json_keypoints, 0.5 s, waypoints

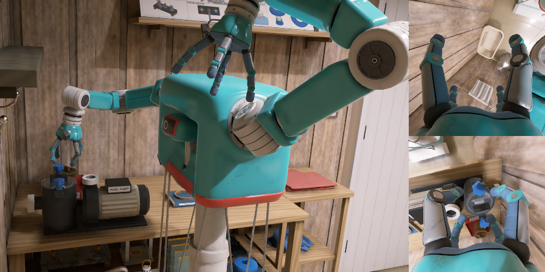R 389 -362 286, 17 -4 -98, 52 -84 12, 66, tips 0 -40 123, 39 0 123, 0 39 123, -40 0 123. L 176 329 633, 40 14 -91, -43 -84 -32, 126, tips 0 73 123, 73 0 123, 0 -73 123, -73 0 123. Base. Camera 485 1003 709, -39 -89 -23, -92 39 6
{"right": {"points": [368.2, -357.2, 403.7, 366.5, -325.8, 280.2, 411.2, -397.9, 290.9], "thumb": [0.0, -39.7, 122.9], "index": [39.5, 0.0, 122.8], "middle": [0.0, 39.3, 122.8], "ring": [-39.5, 0.0, 122.8]}, "left": {"points": [127.9, 312.1, 742.1, 144.4, 267.5, 609.9, 207.6, 390.5, 657.0], "thumb": [0.0, 72.7, 123.1], "index": [72.8, 0.0, 123.1], "middle": [0.0, -72.8, 123.1], "ring": [-72.8, 0.0, 123.1]}, "base": [0.0, 0.0, 0.000]}

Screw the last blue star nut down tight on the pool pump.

{"done": true}
